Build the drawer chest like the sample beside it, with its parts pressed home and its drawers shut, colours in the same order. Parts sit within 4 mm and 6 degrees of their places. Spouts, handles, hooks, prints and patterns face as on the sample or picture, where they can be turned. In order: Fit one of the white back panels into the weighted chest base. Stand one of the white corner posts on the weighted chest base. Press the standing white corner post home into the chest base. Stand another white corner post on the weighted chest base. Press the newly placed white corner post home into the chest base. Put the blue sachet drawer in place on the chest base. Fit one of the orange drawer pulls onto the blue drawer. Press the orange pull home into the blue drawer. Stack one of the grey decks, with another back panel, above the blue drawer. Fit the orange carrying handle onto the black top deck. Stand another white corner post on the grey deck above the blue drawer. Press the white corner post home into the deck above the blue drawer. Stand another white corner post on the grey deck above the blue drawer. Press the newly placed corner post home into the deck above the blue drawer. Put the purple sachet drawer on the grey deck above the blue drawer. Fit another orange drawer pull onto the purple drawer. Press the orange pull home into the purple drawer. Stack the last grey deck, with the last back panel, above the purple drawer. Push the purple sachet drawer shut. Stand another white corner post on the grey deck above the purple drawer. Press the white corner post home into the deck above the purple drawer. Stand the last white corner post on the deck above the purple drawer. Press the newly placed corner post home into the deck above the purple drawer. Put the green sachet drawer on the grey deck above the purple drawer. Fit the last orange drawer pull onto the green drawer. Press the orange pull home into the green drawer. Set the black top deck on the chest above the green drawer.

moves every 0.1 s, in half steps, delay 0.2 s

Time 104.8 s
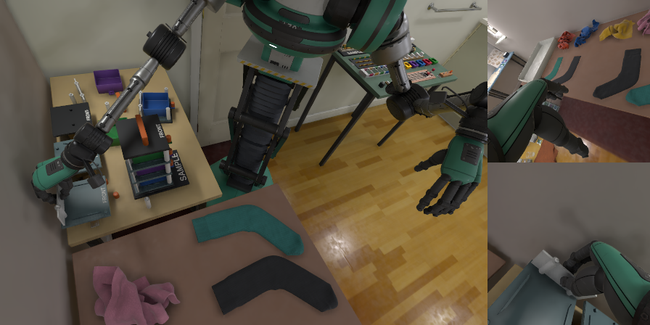C553 R408673332485599497414485451000t516540625i524555625m509552625r490543556l478542551e463610425 L626610326500600500533500594096t515512623i521394624m504394626r487393622l472396602e657614411

R499498499
Rt501520492i498494498m496486492
hold
hold
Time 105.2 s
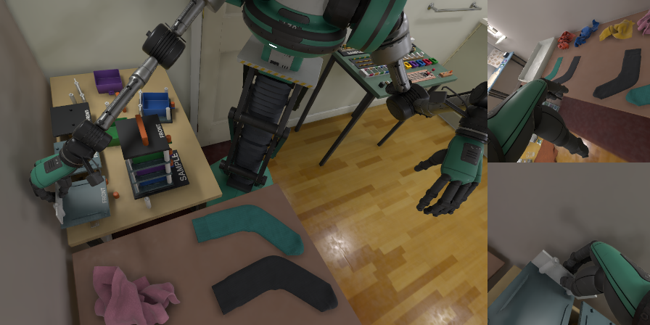C553 R408672332485599497414485451000t516540625i524555625m509552625r490543556l478542551e463610425 L626610326500600500533500594096t515512623i521394624m504394626r487393622l472396602e657614411

R500500500499496496500i498492497m497487493
R499502501499494493500
R499504501500496494500
R499506501
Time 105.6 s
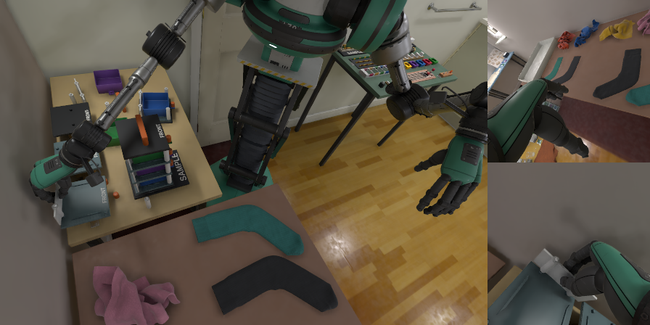C553 R408672331487599496415486449000t517540625i524555626m509552625r490543556l478542551e462610426 L626610326500600500533500594096t515512623i521394624m504394626r487393622l472396602e657614411

R500508500
R500510500
R500508500
R500508500
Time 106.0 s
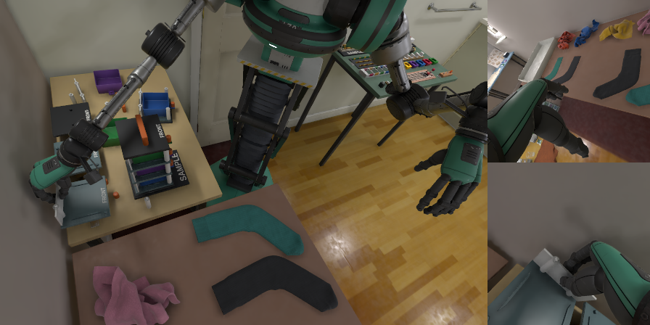C553 R407673332488599496415488448000t517540625i524555625m509552625r490543556l478542551e463610425 L626610326500600500533500594096t515512623i521394624m504394626r487393622l472396602e657614411

hold
hold
hold
R506500503501500499500
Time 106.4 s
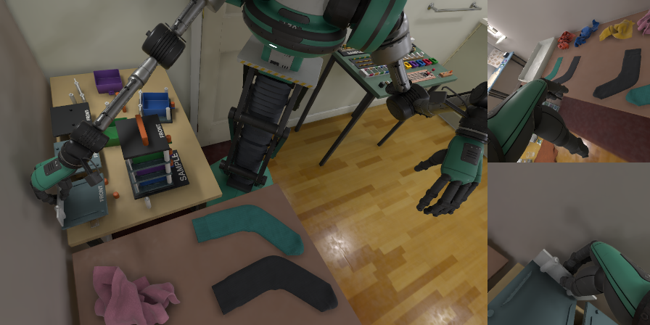C553 R407675331488599496415488448000t517540625i524555625m509552625r490543556l478542551e463609425 L626610326500600500533500594096t515512623i521394624m504394626r487393622l472396602e657614411

R511500506503500497500
R514500508503500494500
R518500510501500493500
R518500510501500493500
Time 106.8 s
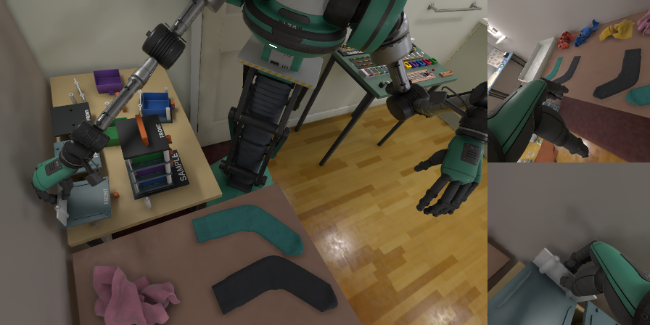C553 R409675332490599497415490448000t517540625i524555625m509552625r490543556l478542551e463610426 L626610326500600500533500594096t515512623i521394624m504394626r487393622l472396602e657614411

R517502511504500493500
R516502510504500493500
R513502507
R507502504
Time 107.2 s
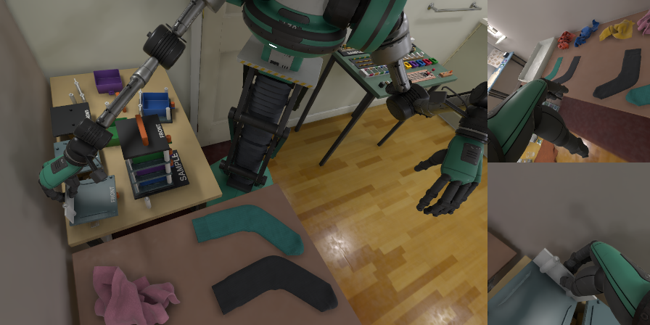C553 R413675334495600499415495448000t517540625i524555625m509552625r490543556l478542551e462612429 L626610326500600500533500594096t515512623i521394624m504394626r487393622l472396602e657614411

R503502503501500499500
Rt499520491m496487492
hold
Rt500524490i498491497m496485491
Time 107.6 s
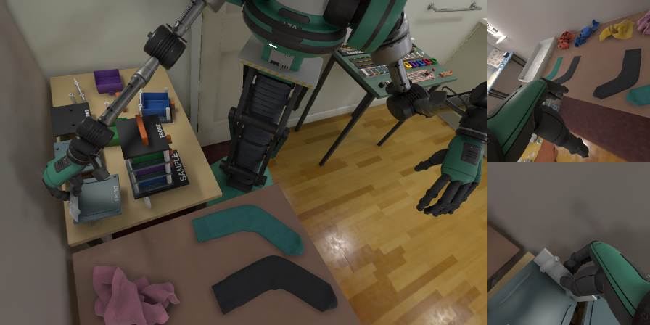C553 R414675335497600500415497448000t517540625i524555625m509552625r490543556l478542551e462613429 L626610326500600500533500594096t515512623i521394624m504394626r487393622l472396602e657614411

R501508501t502533484i497486495m496481488
R501514504t502534483i497486494
R500522508503500500500i497485493m498483489
R500530508504500499500
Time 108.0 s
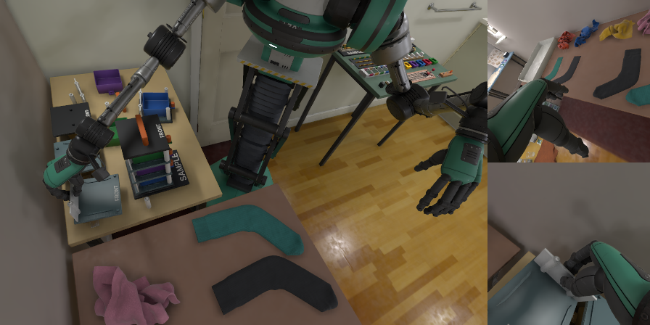C553 R415675335497600500415497448000t516541624i524555626m506552625r490543556l478542551e463613429 L626610326500600500533500594096t515512623i521394624m504394626r487393622l472396602e657614411

R500536511506502497500
R501540513t504534482i496483492m498484491
R501542513
hold
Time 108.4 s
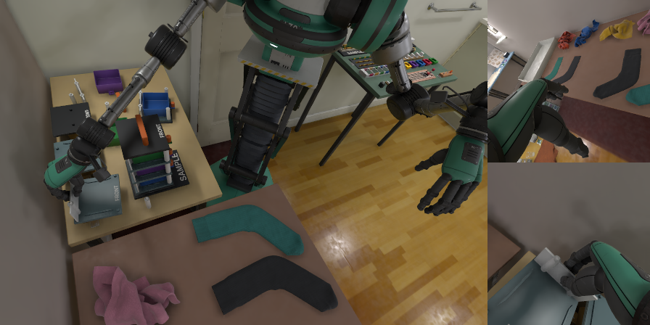C553 R415675335497600500415497448000t516542624i524556625m507552625r490543556l478542551e463612428 L627610327500600500533501594096t515512623i521394624m504394626r487393622l472396602e657614411

hold
R500528508504500499500t503528486i498484494m498486493
R499516504t502525488i499486495m498487494e493500504
R497508500501500499500t502523490i498487495m498488494e493498504
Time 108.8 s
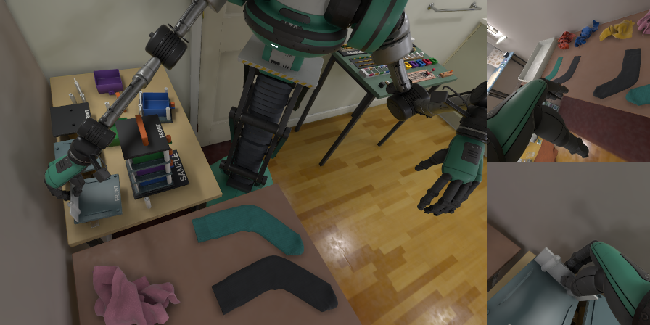C553 R415675335497600500415497448000t516542624i522556625m507553625r490543556l478542551e463613429 L627610327500600500533501594096t515512623i521394624m504394626r487393622l472396602e657614411

R497498500t501522490i498488495m499489494
R497482500t501521491m501490495
R496464504t501520492i498489496m499490495
R492448523t500520492m499490495
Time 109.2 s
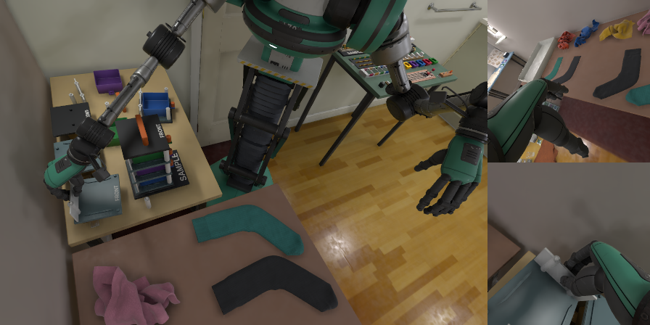C553 R415675336497600500415498448000t517541624i524556626m506552625r490543556l478542551e461613430 L626610326500600500533500594096t515512623i521394624m504394626r487393622l472396602e657614410

R486446548t500520492i498491496m499491495
R479456572500502497500
R473470589501502496500
R472480596501502496500t501519492i498492497
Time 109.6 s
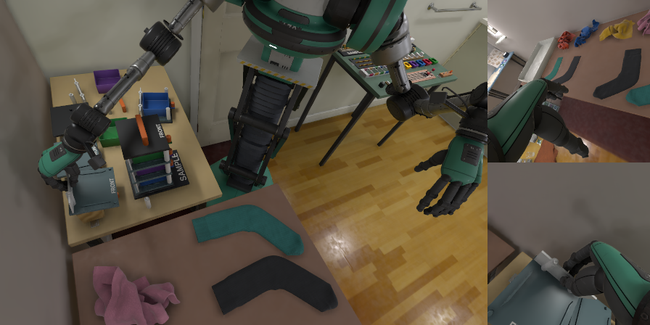C553 R412665342497600500415497448000t516540625i524555625m506552625r490543556l478542551e456615441 L626610326500600500533500594096t515512623i521394624m504394626r487393622l472396602e657614410

R470488598501502496500
R470492598501502496500
R470494598501502496500
R472496596503502494500e477476588
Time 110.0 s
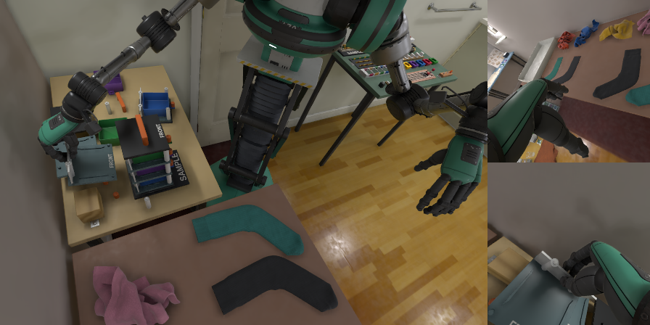C553 R406662363500600501413500450000t516540625i524555625m505552625r490543556l478542551e450615460 L626610326500600500533500594096t515512623i521394624m504394626r487393622l472396602e657614410

R472498593
R475496582501502496500
R480498571501502496500
R483498557501502496500
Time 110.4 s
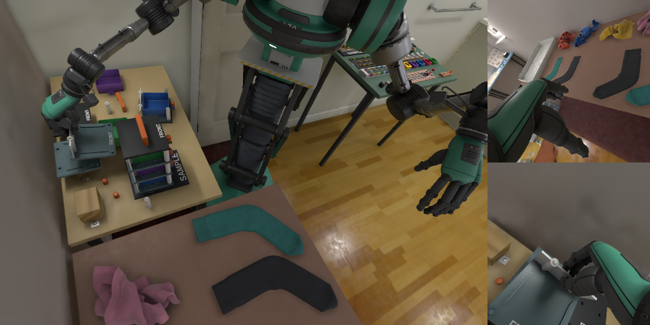C553 R400661383502600501413503451000t516540625i524555625m505552625r490543556l478542551e447610478 L626610326500600500533500594096t515512623i521394624m504394626r487393622l472396602e657614410

R487498541
R493498521
R497498508
hold
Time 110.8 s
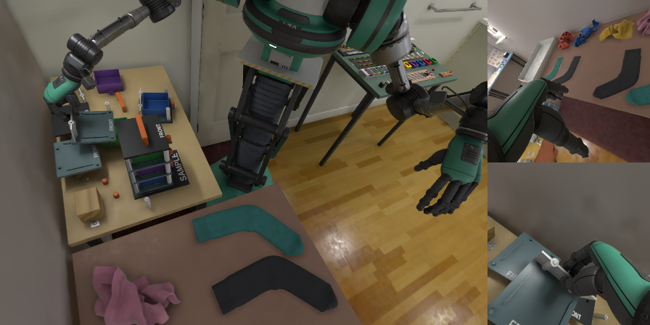C553 R397661395505600502412505452000t516540625i524555625m505552625r490543556l478542551e447607486 L626610326500600500533500594096t515512623i521394624m504394626r487393622l472396602e657614410

R500498500501500499500
hold
hold
hold
